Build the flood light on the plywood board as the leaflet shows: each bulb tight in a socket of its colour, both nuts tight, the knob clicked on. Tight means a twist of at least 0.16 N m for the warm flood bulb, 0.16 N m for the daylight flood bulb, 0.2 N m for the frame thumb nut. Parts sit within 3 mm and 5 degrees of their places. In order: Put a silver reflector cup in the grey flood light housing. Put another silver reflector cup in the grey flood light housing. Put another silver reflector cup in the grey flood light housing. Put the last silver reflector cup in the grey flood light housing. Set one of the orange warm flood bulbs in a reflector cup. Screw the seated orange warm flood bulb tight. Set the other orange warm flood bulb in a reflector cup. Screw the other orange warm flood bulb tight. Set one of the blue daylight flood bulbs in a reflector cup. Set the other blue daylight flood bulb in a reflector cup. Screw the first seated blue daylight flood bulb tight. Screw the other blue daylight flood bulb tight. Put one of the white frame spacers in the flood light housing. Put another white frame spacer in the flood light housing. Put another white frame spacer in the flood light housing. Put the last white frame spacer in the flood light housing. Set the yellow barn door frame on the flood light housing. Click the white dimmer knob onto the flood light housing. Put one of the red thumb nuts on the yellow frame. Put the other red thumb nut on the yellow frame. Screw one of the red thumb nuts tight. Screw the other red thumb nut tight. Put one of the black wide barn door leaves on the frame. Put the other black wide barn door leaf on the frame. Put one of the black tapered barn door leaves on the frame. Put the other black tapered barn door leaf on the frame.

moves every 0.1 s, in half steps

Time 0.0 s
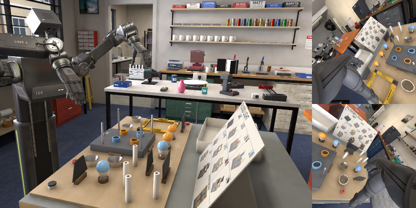C515 R426553464500600500576500435081t513490603i518589604m503590605r489590602l476588586e334506461 L481529559500600500424500565081t513510603i518411604m503410605r489410602l476412586e438495645

R497498500 L497498500
B502498504
B508493516
B515485532
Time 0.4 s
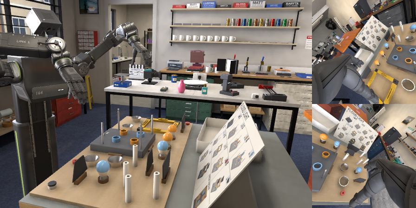C515 R428553465500600500577500436081t513490603i518589604m503590605r489590602l476588586e337506459 L481529560500600500423500564081t513510603i518411604m503410605r489410602l476412586e437495645

B523478547
R498504493 B529473559
B533470567
B535469571
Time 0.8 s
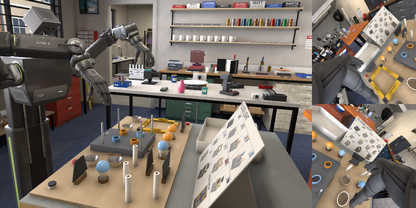C515 R452554464500600500588500452081t513490603i518589604m503590605r489590602l476588586e359506445 L485529568500600500412500548081t513510603i518411604m503410605r489410602l476412586e427495644

B535469572
B533470568
B529473560
B524479548
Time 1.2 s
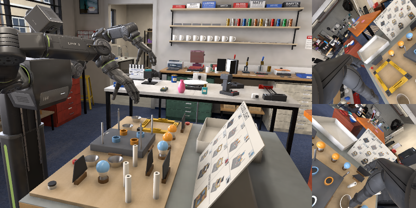C515 R472553470500600500595500468081t513490603i518589604m503590605r489590602l476588586e388506432 L488529577500600500405500532081t513510603i518411604m503410605r489410602l476412586e415495642

L494498503 B517485534
B509492518
hold
hold
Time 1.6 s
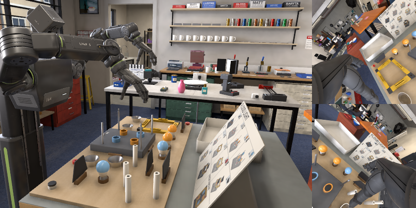C515 R480553472500600500597500474081t513490603i518589604m503590605r489590602l476588586e398506430 L488529581500600500403500526081t513510603i518411604m503410605r489410602l476412586e412496641

hold
hold
hold
hold
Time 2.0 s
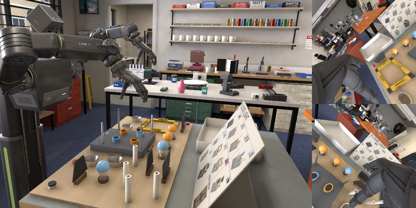C515 R480553473500600500597500474081t513490603i518589604m503590605r489590602l476588586e398506430 L488529581500600500403500526081t513510603i518411604m503410605r489410602l476412586e412495640

hold
hold
hold
Lr500502500
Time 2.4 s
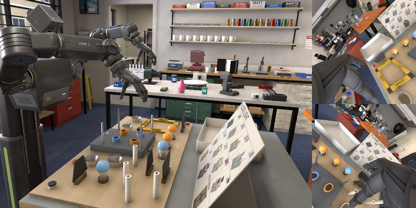C515 R480553473500600500597500474081t513490603i518589604m503590605r489590602l476588586e398506430 L488529581500600500403500526081t513510603i518411604m503410605r489410602l476412586e412495640

Li501500500m501500500r500521501l501508504
Li502500500r501546487l503534504
Lm502500500r502551465l506553487
Lr502535454l505545465
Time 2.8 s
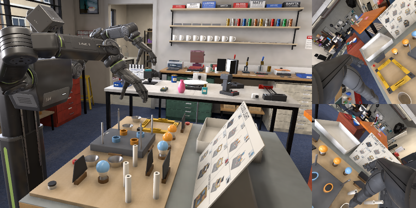C515 R480553473500600500597500474081t513490603i518589604m503590605r489590602l476588586e398506430 L488529581500600500403500526081t513510603i520411604m505410605r491461581l481456584e412495640

Lr501513466l503523463
Lr501502488l500503477
Lr500500498l500500493
Lr500500498
Rr500498500 Ll501500497
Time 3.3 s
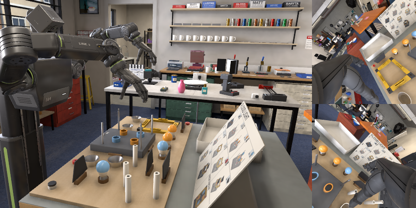C515 R480553473500600500597500474081t513490603i518589604m503590605r489590602l476588586e398506430 L488529581500600500403500526081t513511603i520411604m505410605r492467559l482467553e412495640

Ri501500500m501500500r500479500l501492504 Ll501500498
Ri502500500r501453487l503466504
Rm502500500r502449465l506447486 Ll500500499
Rr502466454l505455465
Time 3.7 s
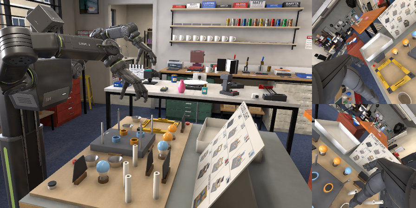C515 R480553473500600500597500474081t513490603i519589604m504590605r490546590l479555590e398506430 L488529581500600500403500526081t513511603i520411604m505410605r492467556l482468551e412495640

Rr501489468l503477463
Rr501499485l500497477
Rl500500493
Rr500500498
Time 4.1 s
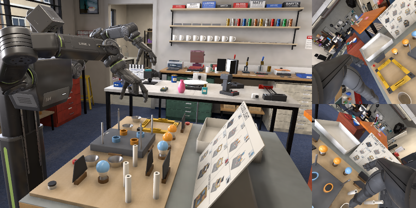C515 R480553473500600500597500474081t513489603i520589604m505590605r492534557l482533553e398506430 L488529581500600500403500526081t513511603i520411604m505410605r492467556l482467550e412495640

Rr500500498l501500497 L496498504
L496498516500498500500
L497498533501496499500e483504512
Rl500500499 L493500551500494497500e474508519
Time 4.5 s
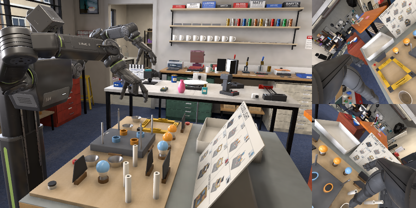C515 R480553473500600500597500474081t513489603i520589604m505590605r492534555l482533550e398506430 L488529584500600500403500525081t513511603i520411604m505410605r492467556l482467550e411496642

L491502568500492497500e463514528
L486508583500492497500e456524536
L482514593499492499500e452532540
L479524596497494500500e451542544
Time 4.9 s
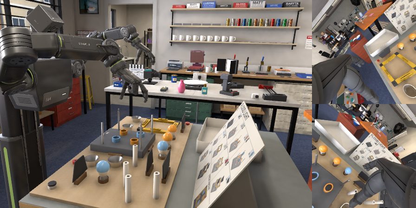C515 R480553473500600500597500474081t513489603i520589604m505590605r492534555l482533550e398506430 L486530596502600499402502521081t513511603i520411604m505410605r492467556l482467550e404500647

L475534594493496502500e452552546
L473548584492500503500e455564545
L473560570490504505500
L473570549490510505500e474580536
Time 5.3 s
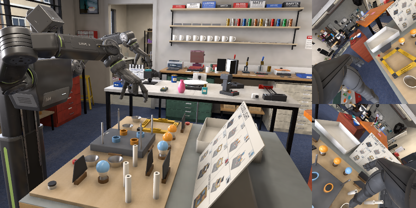C515 R480553473500600500597500474081t513489603i520589604m505590605r492534555l482533550e398506430 L482539612501600493402502521081t513511603i520411604m505410605r492467556l482467550e396511655

L477576525490518505500e487586532
L482578499490524505500e501588525
L485576472492532503500e519588518
L488572451493538502500e536584509
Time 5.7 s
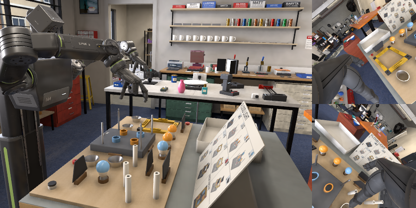C515 R480553473500600500597500474081t513489603i520589604m505590605r492534555l482533550e398506430 L479552612497599487406502534081t513511603i520411604m505410605r492467556l482467550e394525660

L489562432497542500500e547576503
L492552421499544499500e555564497
L491542415503546497500e559546489
L490534414505546494500e559532487
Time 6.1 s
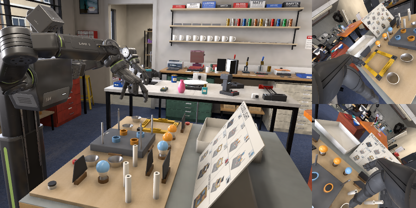C515 R480553473500600500597500474081t513489603i520589604m505590605r492534555l482533550e398506430 L478561599495599488418503557081t513511603i520411604m505410605r492467556l482467550e401536660

L489526418508544494500
L488518428510540493500
L488512437511536491500e547508481
L488508448511530491500e539502482
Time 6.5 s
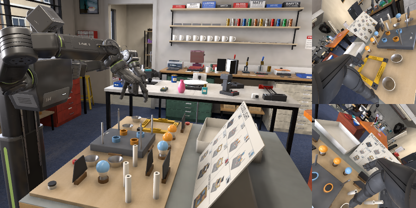C515 R480553473500600500597500474081t513489603i520589604m505590605r492534555l482533550e398506430 L477564589496600494431502573081t513511603i520411604m505410605r492467556l482467550e410539657

Re501496501 L489504459510526493500e531488488
L490502469508520494500
L492500479507514496500
hold
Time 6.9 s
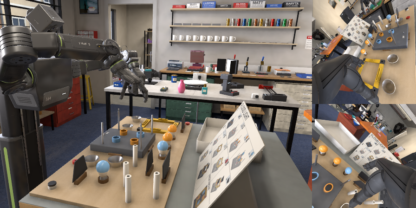C515 R480553473500600500597500474081t513489603i520589604m505590605r492534555l482533550e398505430 L476565583500600500442500581081t513511603i520411604m505410605r492467556l482467550e414538656

hold
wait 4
L497498497
L494496497
hold
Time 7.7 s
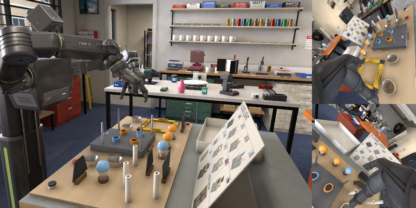C515 R480553473500600500597500474081t513489603i520589604m505590605r492534555l482533550e398505430 L476565582500600500442500581081t513511603i520411604m505410605r492467556l482467550e415537655

L496498499
hold
hold
R485518486500486500500t500505501i500492501m500495500 L499518499500502500500t500495501i500508501m500505500
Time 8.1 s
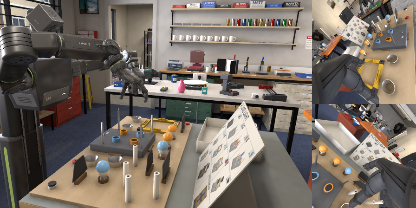C515 R480553473500600500597500474081t513489603i520589604m505590605r492534555l482533550e398505430 L476565582500600500442500582081t513511603i520411604m505411605r492467556l482467550e414537656

R472540471500470500500t500510501m500490500 L499540499t500490501m500510500
R456568451500448500500m500495500 L497570497i500507501m500505500
R444588437500432500500i500497500m500495500 L496588496i500503500m500505500
R441602431501426499500t500504501i500497500 L494600497t500495501i500503500r500500499
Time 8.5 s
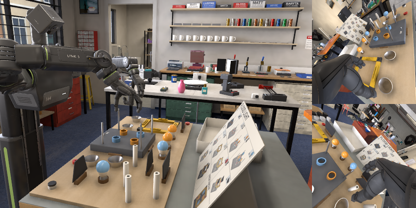C515 R474563466500600499600500498070t513499604i520581605m505582605r492534555l482533550e390514421 L476575582500600500443500582070t513501604i520419606m505418605r492467556l482467550e413539656

R441608434501428499500t500514501i500492501m500492500r500500498l500500498e427580443 L496604499t500486501i500508501m500508500r500500498l500500498
R450614445501440499500t499500500i500499500m500498500r500500501l500501500e442570460 L497606500t500501500i501500500m500502500r500499500l500500499
R460618458500452500500t500497499r500500501l500500501e464560474 L499604501t500503499i500499500
R472620471500468500500l500500501e484554485 L499590501r500500501l500500501
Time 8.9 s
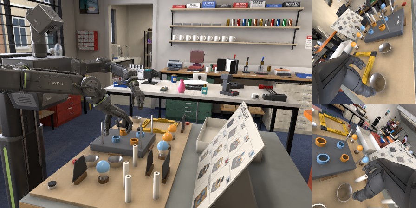C515 R466584456500600500593500537064t512502605i520578606m505578605r492534555l482533550e380526412 L476594582500600500443500582064t513498605i520422606m505422605r492466555l482467549e413541656

R484616482500480500500e501548493 L499570501
R490598490t500499500i500501500e510538498 L497544500
R494578497e513526501 L497524500
R494548500 L497510500
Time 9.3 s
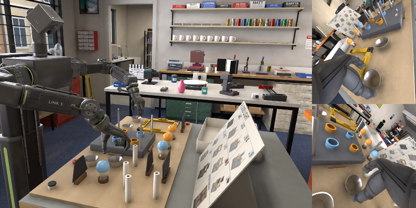C515 R464600454500600500590500543067t512500604i520579605m505579605r492534556l482533550e380533411 L476602582500600500443500582066t513500604i520421606m505421605r492466556l482467550e414543656

R497528500
hold
hold
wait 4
R496498502
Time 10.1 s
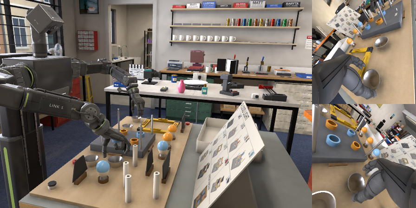C515 R464602454500600500591500543067t512500604i520579605m505579605r492534556l482533550e381534411 L476602582500600500443500582066t513500604i520421606m505421605r492466556l482467550e415543655

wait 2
R497498500
hold
R497498500
hold
L497500500
R497504500 L499510501
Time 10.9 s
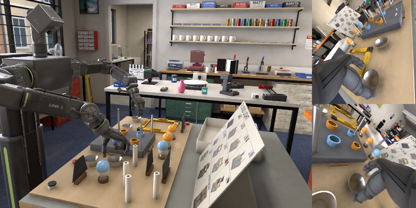C515 R464602454500600500591500543067t512500604i520579605m505579605r492534556l482533550e381534411 L476602582500600500443500582066t513500604i520421606m505421605r492466556l482467550e415543656

R497510500 L497520503
R499520499 L497528503
R499526499 L497528500
R499526499 L497522500
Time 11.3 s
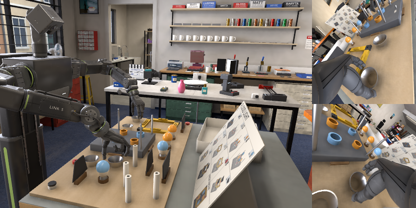C515 R464605454500600500591500542067t512500604i520579605m505579605r492534556l482533550e381535411 L476606582500600500443500582066t513500604i520421606m505421605r492466556l482467550e415543655

R499522501 L499514499
R497516500
hold
R497502500500500500500 L497500500
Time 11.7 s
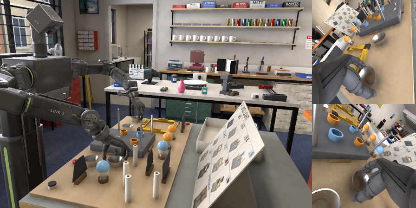C515 R464608454500600500591500543067t512500604i520579605m505579605r492534556l482533550e382536412 L476608582500600500443500582066t513500604i520421606m505421605r492466556l482467550e416544655

R499500501
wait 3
Rt500503500i500498500m500497500 Lt500495500i500501500m500503500
Rt500505500i500495500m500495500 Lt500494500i500504500m500505500
Rt500505500 Lm500505500
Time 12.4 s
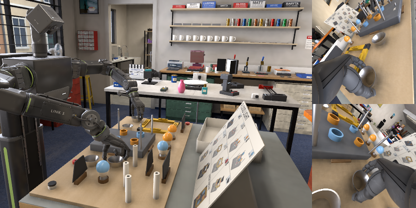C515 R464608454500600500591500543063t513502604i520577605m505577605r492534556l482533550e382536412 L476608582500600500443500582061t513497604i520423606m505423605r492466556l482467550e415544655

Rt500504500i500496500m500496500 Li500504500m500504500
Rt500505500r500500499l500500499 Lt500497500i500499500m500501500
Rt500501500r500499500l501500500 Lt500494500i500501500m500502500r500500498l501500499
Ri500499500 Lt500500501i500502500m500501500r500499500l501500500
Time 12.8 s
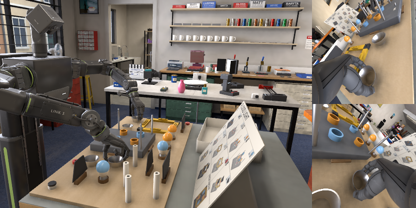C515 R464608454500600500591500543056t513506604i520574605m505573605r492534555l482533550e382536412 L476609582500600500443500582054t513493604i520425606m505426605r492466555l482467550e415544655

Lm500501500r500499500
Lt500502500r500500501
Rr500501500
Lt500498500m500502500
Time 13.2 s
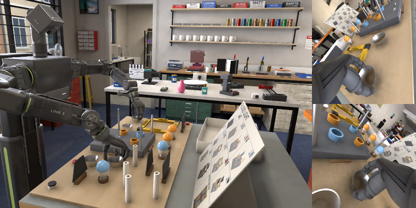C515 R464608454500600500591500543056t513505604i520573605m505573605r492534556l483533550e382536412 L476608582500600500443500582055t513495605i520427606m505427605r492466556l482467550e415544655

Lt500496500i500502500r500500498l500500498
Lm500503500
Lt500496500r500500497l500500498
Lt500497500l500500498
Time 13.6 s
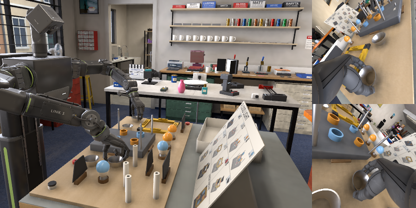C515 R464608454500600500591500543056t513505604i520573605m505573605r492534556l483533550e382536412 L476608582500600500443500582053t513493605i520428606m505428605r492466553l482467548e415544655

L497494500t500498500i500501500r500499498l500499499
L497486500t500499500m500501500r500499499
L498460496r500500501
L501424487t500499500l500500501
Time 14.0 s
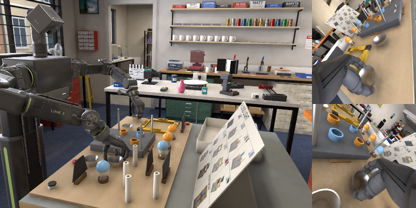C515 R464608454500600500591500543056t513505604i520573605m505573605r492534556l483533550e382536412 L476605582500600500443500582053t513494605i520428606m505428605r492466553l482466547e415543655

L503410462500502500500t500499500
Rt500501500 L506424426500504500500i500500499
L509448394500508500500r500500501l500500501e583496452
L511468376500508500500t500499500e597496437
